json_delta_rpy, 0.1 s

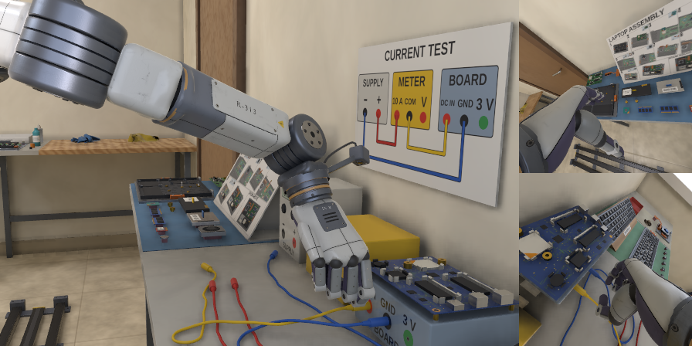R 408 -694 861, 15 9 -98, -33 -93 -14, 11, tips 17 29 107, 18 65 108, 6 44 75, -10 40 66, -21 39 60. L 544 136 1127, 0 0 -100, -100 0 0, 96, tips 15 12 123, 21 -106 124, 4 -106 125, -13 -107 122, -28 -104 102. Base. Camera -143 -1071 1138, 71 69 -16, 70 -71 1

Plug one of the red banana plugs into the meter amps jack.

{"right": {"position": {"x": 0.6, "y": 8.1, "z": 0.7}, "rotation": {"roll": -0.1, "pitch": -0.4, "yaw": 3.9}, "grip": 0.11}}
